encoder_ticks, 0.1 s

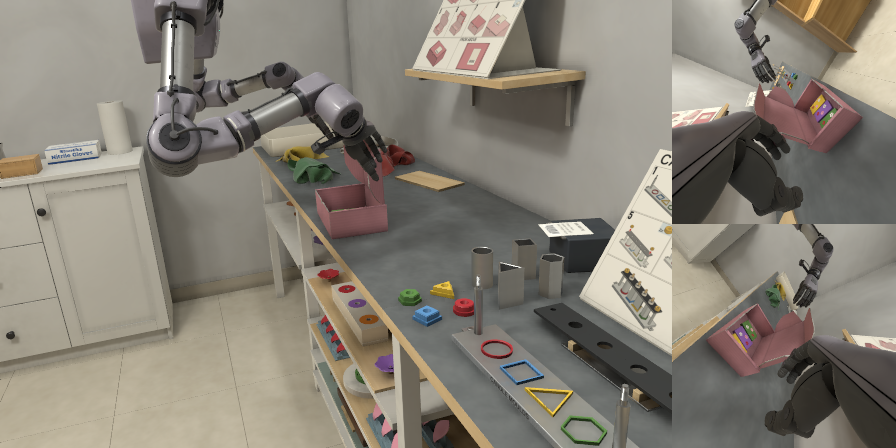R joints -17 33 129 66 -65 -77, 386 -237 1002, 47 11 -87, 4 99 15, 47, tips 15 15 125, 23 77 126, 5 78 125, -14 78 122, -35 78 109. L joints -22 36 132 63 -58 -73, 369 242 1002, 48 -8 -88, -11 98 -15, 47, tips 15 -16 124, 23 -78 126, 5 -77 125, -14 -78 122, -35 -79 110. Torso joints 598. Base. Camera 124 -1464 1318, 13 93 -33, 98 -16 -8
1859,2424,3512,2804,1307,1167,47,15,15,125,23,77,126,5,78,125,-14,78,122,-35,78,109,1794,2455,3549,2769,1384,1221,47,15,-16,124,23,-78,126,5,-77,125,-14,-78,122,-35,-79,110,598,0,0,2048

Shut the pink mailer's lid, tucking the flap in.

1922,2470,3393,3064,1347,1205,47,15,15,125,23,77,126,5,78,126,-14,79,122,-35,79,109,1857,2516,3437,3059,1436,1237,47,15,-16,124,23,-78,126,5,-78,125,-14,-79,121,-34,-79,110,598,0,0,2048
